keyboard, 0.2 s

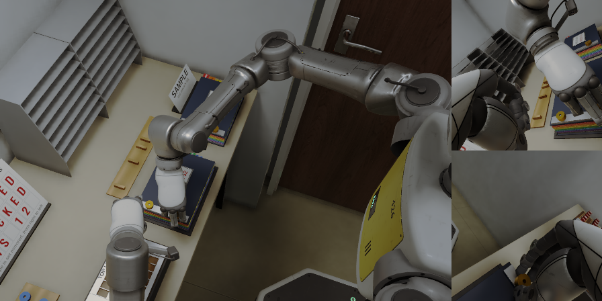R -45 1062 535, 1 100 2, 8 2 -100, 12, tips 16 37 134, 26 65 135, 7 66 134, -11 44 64. L -135 968 459, -5 96 26, 20 27 -94, 0, tips 25 -69 94, 24 -58 110, 6 -43 69, -11 -41 63. Base. Camera 1128, 6 82 57, 100 -8 0

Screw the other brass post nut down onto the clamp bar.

R> e22 x12 middle 0 -1 0 ring 0 0 -1 L> thumb 0 -1 -1
